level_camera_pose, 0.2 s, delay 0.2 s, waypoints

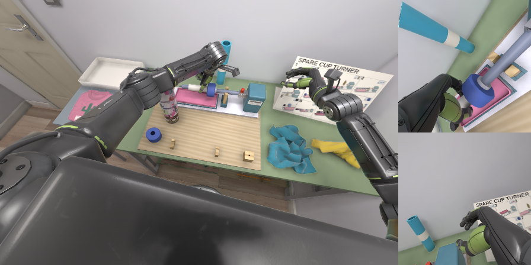R 348 408 458, -58 55 60, 61 -19 77, 29, tips 15 25 125, 24 68 126, 6 69 125, -10 41 66, -21 39 59. L 11 538 536, -40 89 -24, -15 -32 -94, 25, tips 15 -26 125, 23 -64 126, 7 -67 125, -10 -43 56, -22 -42 51. Base. Head 14 62. Camera 1399, 0 88 47, 100 0 0
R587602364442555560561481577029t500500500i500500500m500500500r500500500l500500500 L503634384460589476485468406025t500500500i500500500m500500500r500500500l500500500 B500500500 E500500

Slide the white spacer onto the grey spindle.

R587602364442555560561480577030t501500499 L502634384460589476485468406045t501509500i500487500m499490500r500502504l500501503 E498495
